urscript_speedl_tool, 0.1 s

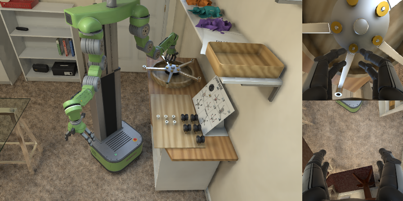R -342 1002 785, 0 100 0, 98 0 -20, 126, tips 18 -74 147, 18 74 147, -18 74 147, -18 -74 147. L 264 1082 1871, 0 100 -1, -81 -1 -59, 33, tips 19 24 147, 18 -25 147, -18 -24 147, -18 24 146. Base. Camera 1978, 5 65 76, 100 -7 0

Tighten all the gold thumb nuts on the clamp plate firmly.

speedl(in_tool([0.000, 0.000, 0.000, 0.00, 0.00, 0.00]), a=5) # right
rq_move(0) # right
set_thumb([0.000, 0.000, 0.000]) # right
set_index([0.000, 0.000, 0.000]) # right
set_middle([0.000, 0.000, 0.000]) # right
set_ring([0.000, 0.000, 0.000]) # right
speedl(in_tool([0.000, 0.000, 0.000, 0.00, 0.00, 0.00]), a=5) # left
rq_move(190) # left
set_thumb([0.000, 0.000, 0.000]) # left
set_index([0.000, 0.000, 0.000]) # left
set_middle([0.000, 0.000, 0.000]) # left
set_ring([0.000, 0.000, 0.000]) # left
set_base([0.000, 0.000, 0.00])
